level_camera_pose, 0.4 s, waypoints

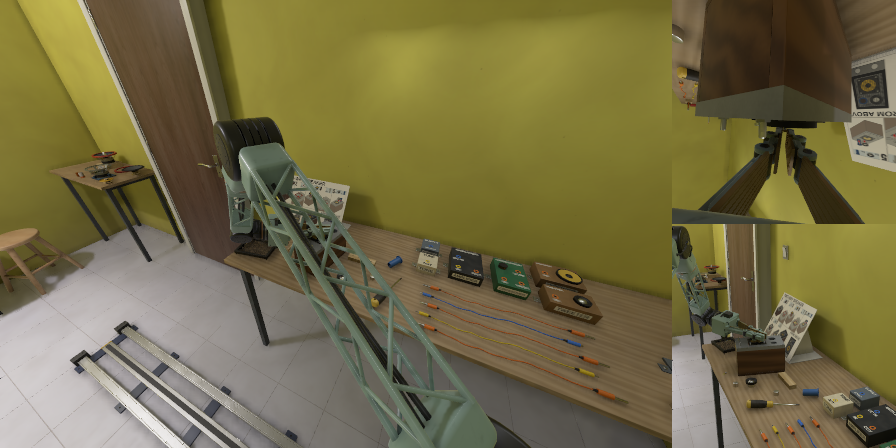R -46 546 813, 95 16 25, -23 -10 97, 7. Base. Head -24 32. Camera 722, 0 54 84, 100 0 0
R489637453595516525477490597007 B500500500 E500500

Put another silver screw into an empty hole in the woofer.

R489638453595517525476490597000
